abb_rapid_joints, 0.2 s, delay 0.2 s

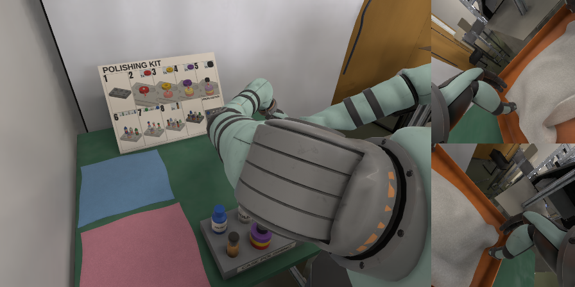R joints 108 3 -113 73 -123 100 -61, 470 38 39, 0 0 -100, 53 -85 0, 42, tips 13 11 105, 18 66 106, 4 66 106. L joints 66 31 -44 47 105 -69 -28, 652 150 39, 0 0 -100, -50 87 0, 36, tips 13 -15 104, 18 -64 105, 3 -63 105. Torso joints 241. Base. Camera -117 299 532, 81 8 -58, 10 -99 0
T_ROB_R: MoveAbsJ [107.6,3.1,-112.9,73.2,-122.7,99.9,-60.9], vmax, fine, tool0;
T_ROB_R: g_MoveTo 42.4;
T_ROB_R: Set_thumb [12.6,11.4,104.6];
T_ROB_R: Set_index [17.8,66.5,105.7];
T_ROB_R: Set_middle [3.7,66.4,105.6];
T_ROB_L: MoveAbsJ [66.4,31.3,-44.0,46.7,104.7,-69.2,-28.5], vmax, fine, tool0;
T_ROB_L: g_MoveTo 35.6;
T_ROB_L: Set_thumb [12.9,-15.4,103.9];
T_ROB_L: Set_index [17.6,-63.6,105.0];
T_ROB_L: Set_middle [3.4,-63.5,105.4];
Set_torso [240.5];
Set_base [0.0,0.0,0.0];

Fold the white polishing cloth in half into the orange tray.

T_ROB_R: MoveAbsJ [106.8,2.2,-113.3,71.7,-122.9,99.3,-61.4], vmax, fine, tool0;
T_ROB_R: g_MoveTo 41.6;
T_ROB_R: Set_thumb [12.5,11.5,104.7];
T_ROB_R: Set_index [17.7,66.4,105.7];
T_ROB_R: Set_middle [3.4,66.4,105.8];
T_ROB_L: MoveAbsJ [66.0,30.8,-43.5,45.1,104.8,-68.9,-30.3], vmax, fine, tool0;
T_ROB_L: g_MoveTo 35.9;
T_ROB_L: Set_thumb [13.1,-15.8,104.1];
T_ROB_L: Set_index [17.6,-63.8,105.0];
T_ROB_L: Set_middle [3.4,-63.7,105.4];
Set_base [0.0,0.1,0.0];
